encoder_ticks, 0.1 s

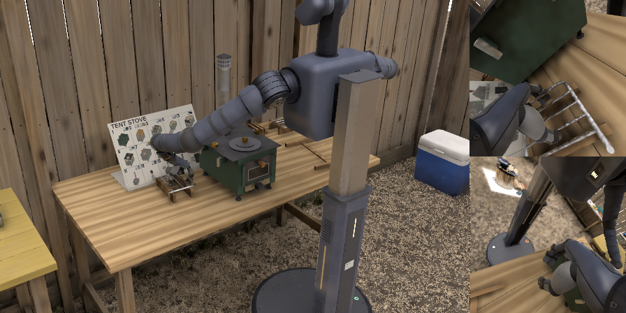R joints 50 66 -55 123 112 -88 -77, 318 -220 1026, -2 0 -100, -64 77 1, 32, tips 15 23 124, 24 70 125, 6 70 125, -10 40 66, -22 39 59. L joints 38 42 -52 53 92 -70 -99, 506 350 755, 1 14 -99, 4 99 14, 67, tips 14 -3 125, 24 -90 124, 6 -79 123, -10 -40 63, -21 -39 57. Torso joints 781. Base. Camera -1136 1202 1836, 73 -51 -46, -57 -82 1
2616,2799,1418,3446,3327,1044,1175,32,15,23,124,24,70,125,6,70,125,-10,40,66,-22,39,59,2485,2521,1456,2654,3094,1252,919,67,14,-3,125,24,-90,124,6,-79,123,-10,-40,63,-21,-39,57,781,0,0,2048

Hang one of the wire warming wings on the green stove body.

2616,2800,1418,3448,3327,1045,1175,32,15,23,124,24,71,125,6,71,125,-10,41,66,-21,39,59,2483,2537,1459,2687,3094,1247,940,51,17,-42,120,22,-63,123,6,-68,122,-10,-40,61,-20,-39,56,781,0,0,2048
